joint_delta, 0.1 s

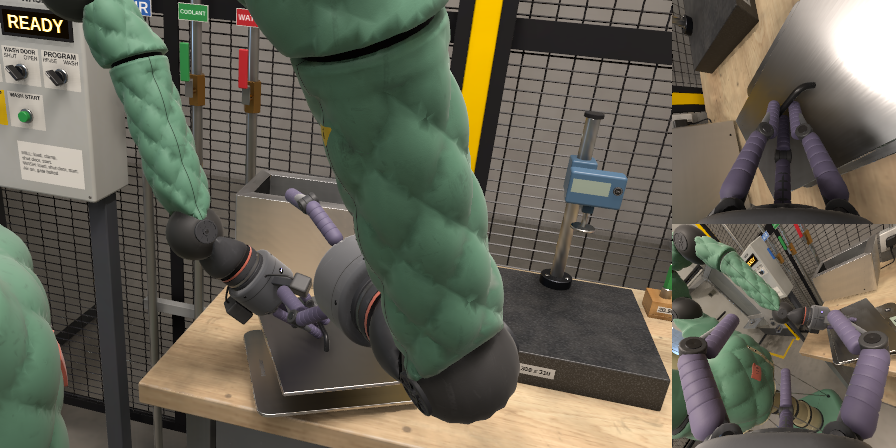R joints 39 21 29 98 50 86 28, 407 -207 1243, 10 99 -7, 99 -10 -6, 102. L joints -8 21 84 64 14 -35 121, 549 8 990, 72 -19 -67, -53 -77 -35, 14. Torso joints 454. Camera 118 -694 1497, 50 78 -38, 85 -51 7

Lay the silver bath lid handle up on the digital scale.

R501500500500499501500501 L528552501459430501519486
